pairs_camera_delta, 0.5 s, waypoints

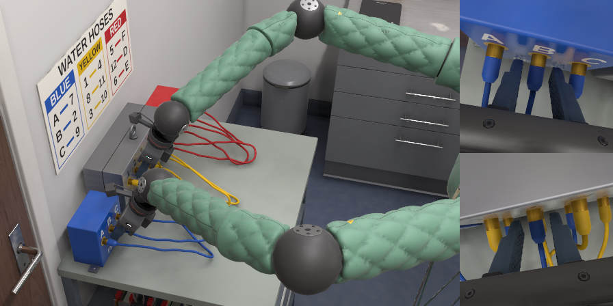R -233 43 1704, -43 61 66, 26 -62 74, 30. L -279 193 1600, -54 56 64, 26 -61 75, 30. Base. Camera 1238, 1 -78 -63

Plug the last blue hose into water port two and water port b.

R: position x=+11 y=-14 z=-15 rotation rx=+0.0 ry=+0.1 rz=-0.1 | L: position x=+13 y=-13 z=-15 rotation rx=+0.0 ry=+0.1 rz=+0.0 | base forward=-1 left=+0 turn_left=+0.0
